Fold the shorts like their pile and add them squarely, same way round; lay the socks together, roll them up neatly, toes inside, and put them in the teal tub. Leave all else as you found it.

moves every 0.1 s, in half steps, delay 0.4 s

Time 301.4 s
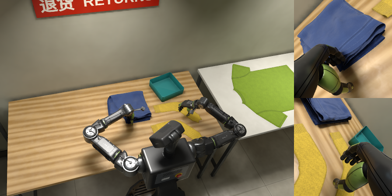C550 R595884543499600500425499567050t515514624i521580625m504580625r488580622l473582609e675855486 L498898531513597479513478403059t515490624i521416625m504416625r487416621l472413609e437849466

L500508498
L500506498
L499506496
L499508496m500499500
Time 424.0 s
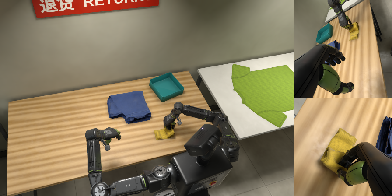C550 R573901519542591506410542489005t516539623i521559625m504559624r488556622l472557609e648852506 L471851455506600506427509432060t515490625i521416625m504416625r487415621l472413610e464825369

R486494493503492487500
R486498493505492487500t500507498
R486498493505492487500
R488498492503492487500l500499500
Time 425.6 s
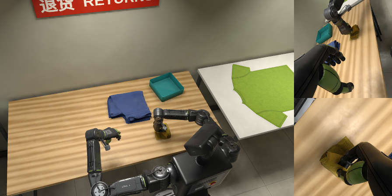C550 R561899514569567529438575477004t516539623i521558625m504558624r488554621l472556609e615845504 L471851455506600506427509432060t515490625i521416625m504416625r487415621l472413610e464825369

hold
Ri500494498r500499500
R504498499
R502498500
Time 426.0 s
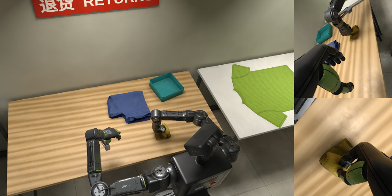C550 R559899513571563532441578476004t516539623i521558625m504558624r488554621l472556609e612845503 L471851455506600506427509432060t515490625i521416625m504416625r487415621l472413610e464825369

R498498498502500498500
R493500495503498493500
R490500494503498493500
R490502492503498493500
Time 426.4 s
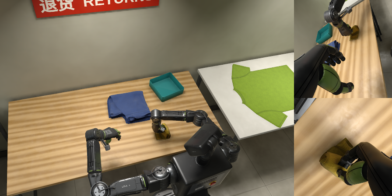C550 R559899513571563532442578476004t516539623i521558625m504558624r488554621l472556609e612845503 L471851455506600506427509432060t515490625i521416625m504416625r487415621l472413610e464825369

R490502494503498493500
R490502494503498493500
R490502494
R490504494501500496500
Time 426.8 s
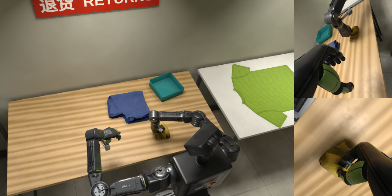C550 R557899513573559534445580477004t516539623i521558625m504558624r488554621l472556609e609844501 L471851455506600506427509432060t515490625i521416625m504416625r487415621l472413610e464825369

R490506494501500496500
R491504496503498495500
R491504496
R490504494502500498500
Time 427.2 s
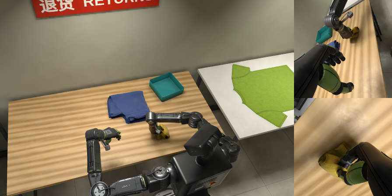C550 R554900512575556535449583478004t516539623i521558625m504558624r488554621l472556609e604844499 L471851455506600506427509432060t515490625i521416625m504416625r487415621l472413610e464825369

R492504493501500496500
R493504495
R493506495502500498500
R493506495502500498500
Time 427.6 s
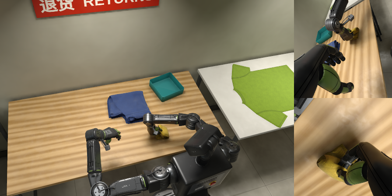C550 R552902511577553536452585479004t516539623i521558625m504558624r488554621l472556609e599845496 L471851455506600506427509432060t515490625i521416625m504416625r487415621l472413610e464825369

R491506496
R493506495500500498500
R492506493
R495506495
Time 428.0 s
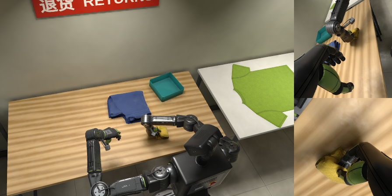C550 R549903510578550537454587479004t516539623i521558625m504558624r488554621l472556609e595845493 L471851455506600506427509432060t515490625i521416625m504416625r487415621l472413610e464825369

R497504497
hold
hold
hold
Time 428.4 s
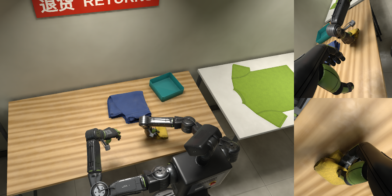C550 R547905509579549537456587479004t516539623i521558625m504558624r488554621l472556609e592846490 L471851455506600506427509432060t515490625i521416625m504416625r487415621l472413610e464825369

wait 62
R502498498496500509500
R500498498492502518500i500495499
R500498498491502523500t500505499i500496499m500499500
R502496498491502523500t500504499
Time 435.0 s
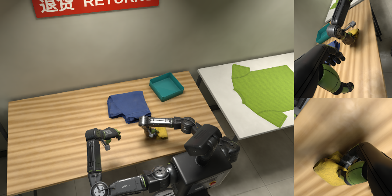C550 R547906509579549537455587479004t516539623i521558625m504558624r488554621l472556609e591846489 L471851455506600506427509432060t515490625i521416625m504416625r487415621l472413610e464825369

R502496498489502525500t500502499i500498499r500501500l500501500
R500498498489502525500t499497500i500501499m500502500r500506500l500505500e536504523
R500498498489500523500t499494501i500504500m500503501r500508500l500506500e533496521
R500496498491500523500t499492501i500505500m500505500r500508500l501507500
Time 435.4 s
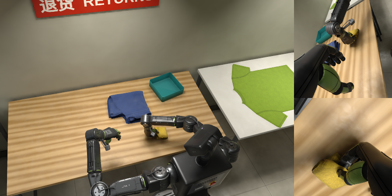C550 R546906509573559534446581475004t516539623i521558625m504558624r488554621l472556609e596847493 L471851455506600506427509432060t515490625i521416625m504416625r487415621l472413610e464825369

R502496500491502523500l501506500
R502496500489502523500t500495500i500504500m500503500r500504500l500505500
R502496500489502525500t500498500
R502496498491502524500t500497500i500503500m500503500r500504500l500504500
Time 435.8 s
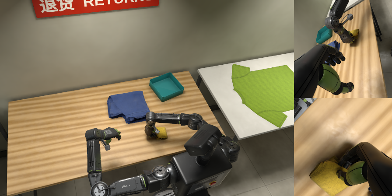C550 R545906508562574527433567470009t515536624i521559625m504560625r488559621l472560609e605847498 L471851455506600506427509432060t515490625i521416625m504416625r487415621l472413610e464825369

R502498498491502523500m500503500
R502498500491500523500t500496500i500504500m500505500r500504500l500504500
R500496500491502523500
R500496498489504523500t500496500i500504500m500504500r500504500l500504500
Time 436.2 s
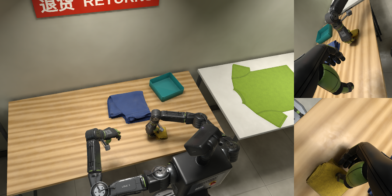C550 R544906508547586521421552466020t515529624i521564625m504564625r488565621l472567609e614850502 L471851455506600506427509432060t515490625i521416625m504416625r487415621l472413610e464825369

R500496500491504523500
R502496500491502523500t500496500i500504500m500503500r500504500l500504500
R502494500491502524500
R502494500491504526500t500497500i500503500m500503500r500503500l500503500e539516500
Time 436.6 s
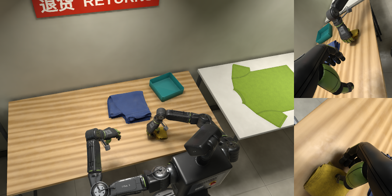C550 R543906508532594514413535464028t515525624i521568625m504569625r488569621l472571609e622854503 L471851455506600506427509432060t515490625i521416625m504416625r487415621l472413610e464825369

R502492500491504524500
R504492499492502520500t500497500i500503500m500503500r500503500l500503500
R502486500493502516500r500502500
R500478498496502511500t501497500i500503500m500503500r500503500l500503500
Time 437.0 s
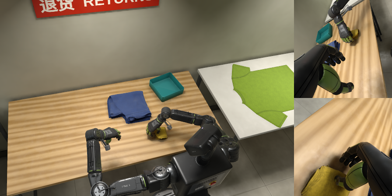C550 R542906507515599506408516464036t515521624i521572625m504572625r488573621l472575609e630859503 L471851455506600506427509432060t515490625i521416625m504416625r487415621l472413610e464825369

R500472500497502507500
R500472498497502505500t500496500i500503500m500504500r500503500l500503500
R500476498499502504500t500497500
R502480500499502504500t500496500i500504500m500504500r500504500l500504500
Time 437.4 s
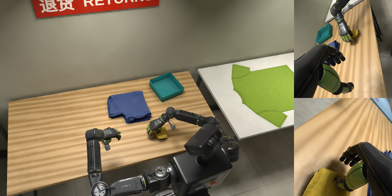C550 R541904507499600500406499466042t514518624i521576625m504575625r488576621l472578609e637862502 L471851455506600506427509432060t515490625i521416625m504416625r487415621l472413610e464825369

R507482503499502504500t500497500
R509484502t500495500i500505500m500504500r500505500l500504500
R509488502498502502500l500503500
R509490502
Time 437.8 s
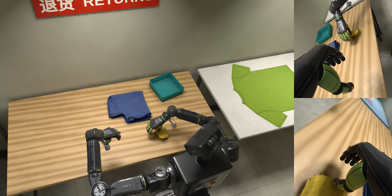C550 R541899507495600498406495467049t515515624i521579625m504579625r488579621l472581609e638861503 L471851455506600506427509432060t515490625i521416625m504416625r487415621l472413610e464825369

R506494501
hold
hold
R502498500
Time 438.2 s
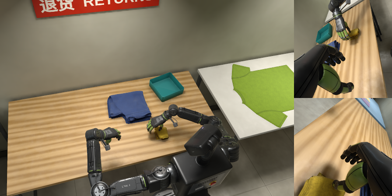C550 R541896508493600498405493468057t515511624i522583625m504583625r488584621l472586609e640860503 L471851455506600506427509432060t515490625i521416625m504416625r487415621l472413610e464825369

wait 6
R510498500502500500500t500498500i499502500m500503500r500502500l500502500
R519496502502498498500t500495500i499505500m500505500r500505500l501501500
R523496501i500504500l501502500
R523496501502500498500t500495500i500504500m500504500r500505500l500504498
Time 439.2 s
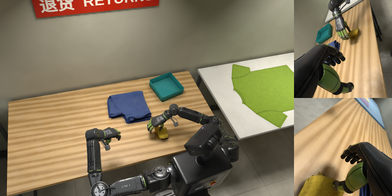C550 R542895508492600497405492469060t515509624i522584625m504584625r488585621l472587609e640860503 L471851455506600506427509432060t515490625i521416625m504416625r487415621l472413610e464825369

R520498500502500498500i500503500m500503500l500505498
R518498500502498498500t500495500i500505500m500505500r500504500l499506498
R519498502l499506498
R519498502500500498500t500495500i500505500m500505500r500504500l499506498
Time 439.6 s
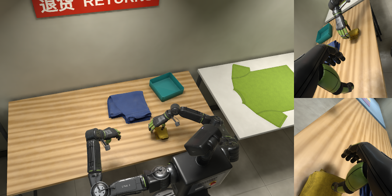C550 R545895508494600498405493468068t515505624i521588625m504588625r488589621l473589609e642860503 L471851455506600506427509432060t515490625i521416625m504416625r487415621l472413610e464825369

R516498501500500498500i500503500r500503500
R516498501502500498500t500496500i500504500m500504500r500505500l500504498
R516498501502500498500m500503500
R514498499t500496500i500505500m500505500r500505500l500505498
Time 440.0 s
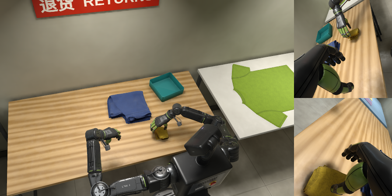C550 R549895509495600499406495468078t515500624i521593625m504593625r488593622l472594608e645859503 L471851455506600506427509432060t515490625i521416625m504416625r487415621l472413610e464825369

R514500499500500498500i500503500
R515502501t500495499i500504500m500505500r500505500l500505497
R515506501502500498500
R514512499t500496499i500504499m500504500r500504500l500504498
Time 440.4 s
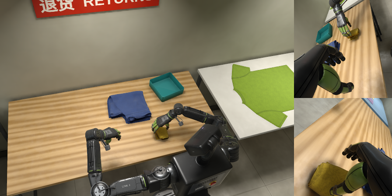C550 R552895509497600500405497468088t515495624i521598625m504598625r487599622l473597606e648859503 L471851455506600506427509432060t515490625i521416625m504416625r487415621l472413610e464825369

R512516497m500503500r500503500
R510518498500500498500l500501500
R506518501
R504518501
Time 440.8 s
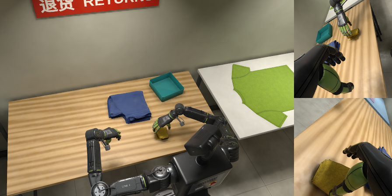C550 R555896510499600500405499468096t515490624i521604625m504604625r487604622l472602603e650859503 L471851455506600506427509432060t515490625i521416625m504416625r487415621l472413610e464825369

R502518500
R502518498
R502520498
R504522499
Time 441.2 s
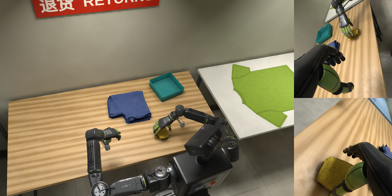C550 R556900510500600500405500468096t515488623i521606624m504606625r487607622l472604602e651861502 L471851455506600506427509432060t515490625i521416625m504416625r487415621l472413610e464825369

R504522499
R502522500
R502524500
R502522500
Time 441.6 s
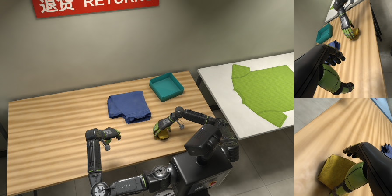C550 R556905510500600500405500468096t515488623i521606624m504606625r487607622l472604602e651863501 L471851455506600506427509432060t515490625i521416625m504416625r487415621l472413610e464825369

R502512498
hold
hold
R502498500
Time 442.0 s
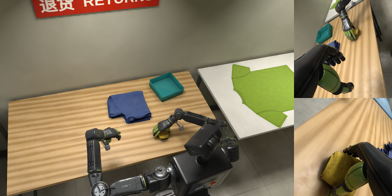C550 R557911510500600500405500468096t515488623i521606624m504606625r487607622l472604602e651865500 L471851455506600506427509432060t515490625i521416625m504416625r487415621l472413610e464825369

Rt501501501i500498501m500498500r500498500l500499500
hold
R504500499t500503501i500497501m500497500r500497500l500498501
R504500499502498500500t500506502i500497501m500497500r500498500
Rt500503501m501500500r500495500l500497502
R504498499t500505501i500497501m500499500r500494500l500496502
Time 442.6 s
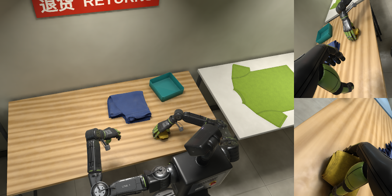C550 R556912509500600500405500468096t515488623i521605624m504606625r487606622l472603603e651866500 L471851455506600506427509432060t515490625i521416625m504416625r487415621l472413610e464825369

Rt500508502i500496501m500499500
Rt500511502i500495501m500497500
Ri500496501r500499500l500499501
R504498499t500506501i500497501r500499500
